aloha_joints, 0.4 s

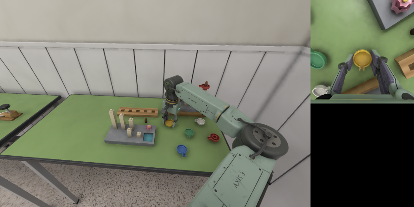R joints 63 95 -85 96 -84 94 -104, 737 -140 24, -1 0 -100, 69 73 0, 46. Torso joints 585. Base. Camera 243 -8 530, 80 -8 -59, -10 -100 0
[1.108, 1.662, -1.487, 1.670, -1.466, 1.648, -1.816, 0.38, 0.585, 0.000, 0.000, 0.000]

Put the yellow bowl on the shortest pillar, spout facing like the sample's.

[1.108, 1.676, -1.473, 1.673, -1.451, 1.660, -1.806, 0.33, 0.585, 0.000, 0.000, 0.000]
